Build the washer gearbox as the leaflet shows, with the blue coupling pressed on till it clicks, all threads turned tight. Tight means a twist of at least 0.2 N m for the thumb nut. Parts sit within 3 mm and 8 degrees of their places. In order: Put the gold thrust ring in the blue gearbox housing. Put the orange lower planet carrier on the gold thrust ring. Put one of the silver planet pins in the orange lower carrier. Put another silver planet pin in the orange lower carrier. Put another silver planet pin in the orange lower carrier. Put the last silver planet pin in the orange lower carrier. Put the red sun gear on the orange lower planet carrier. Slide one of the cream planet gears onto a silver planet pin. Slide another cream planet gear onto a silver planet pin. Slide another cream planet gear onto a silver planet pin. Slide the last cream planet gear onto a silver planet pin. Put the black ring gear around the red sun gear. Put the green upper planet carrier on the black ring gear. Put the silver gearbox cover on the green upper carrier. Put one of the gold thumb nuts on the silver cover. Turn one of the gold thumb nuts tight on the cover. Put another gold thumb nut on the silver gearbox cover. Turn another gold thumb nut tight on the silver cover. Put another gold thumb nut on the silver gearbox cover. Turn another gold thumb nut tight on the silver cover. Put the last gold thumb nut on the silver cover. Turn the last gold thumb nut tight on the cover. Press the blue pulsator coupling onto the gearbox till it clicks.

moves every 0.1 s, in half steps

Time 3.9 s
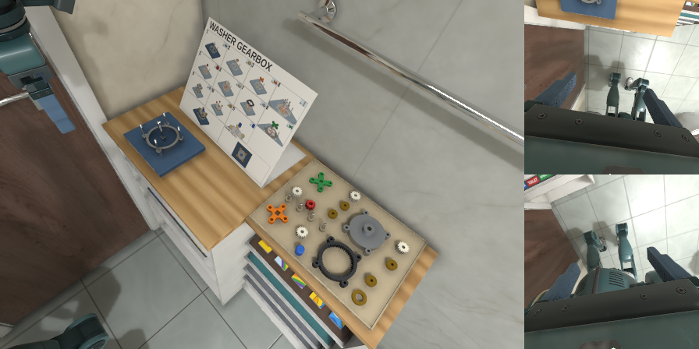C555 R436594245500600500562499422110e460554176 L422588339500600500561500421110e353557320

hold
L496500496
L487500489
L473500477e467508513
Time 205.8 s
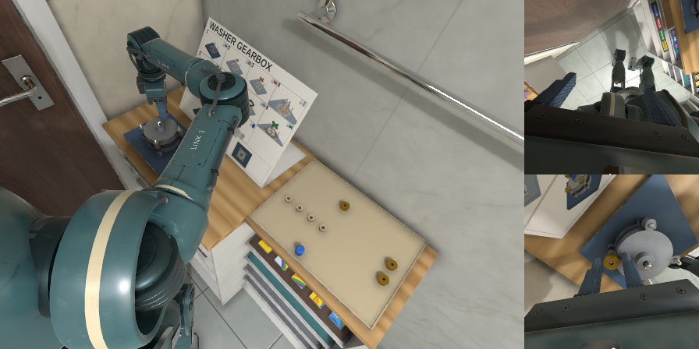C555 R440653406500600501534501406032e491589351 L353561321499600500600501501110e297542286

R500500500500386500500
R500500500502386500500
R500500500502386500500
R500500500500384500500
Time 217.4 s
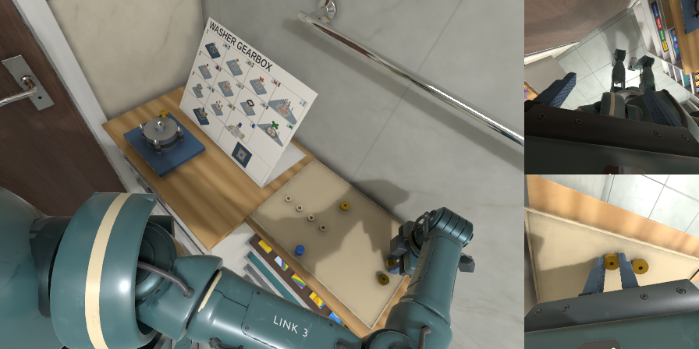C555 R593667302501600500476500403023e543597248 L353561321499600500600501501110e297542286

R498456500e497498492
R494440501e495500488
R481436508500494500500
R464442520500484500500
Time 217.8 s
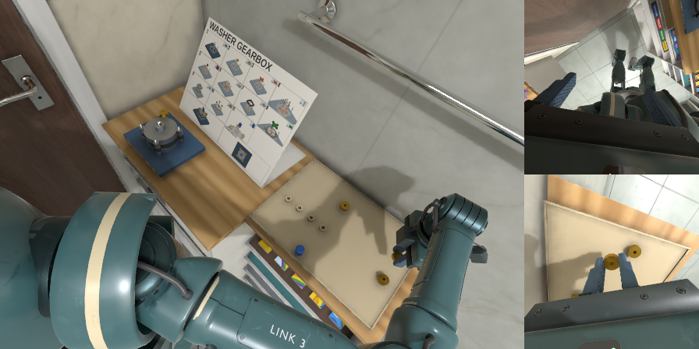C555 R591657302501600500477501403023e542596245 L353561321499600500600501501110e297542286

R437462535500474500500
R414478547500466502500
R403488552500462502500e500502500
R401492555500460500500e503506508
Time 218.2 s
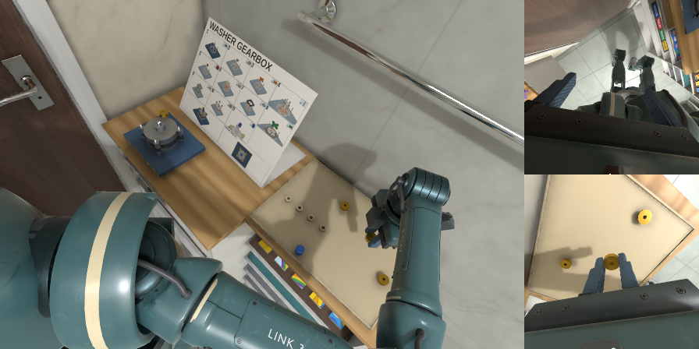C555 R572651313501600500503500400023e542595244 L353561321499600500600501501110e297542286

R401492556500460500500e508500517
R401492556500460502500e511496525
R401492555500460502500e514494535
R401492555500460500500e514496541
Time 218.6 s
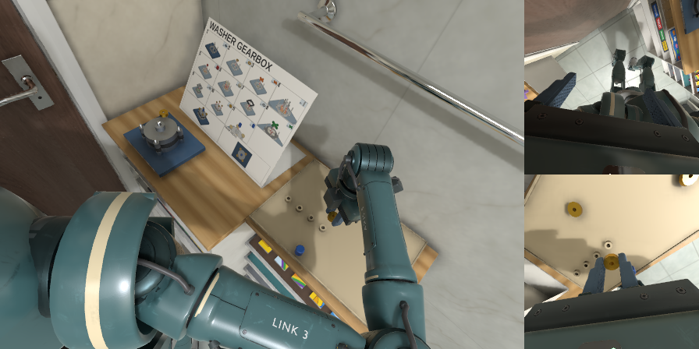C555 R551649324501600500533500406023e544595248 L353561321499600500600501501110e297542286

R401492555500462500500
R403490554500462502500
R401492553500460502500
R401490555500460500500
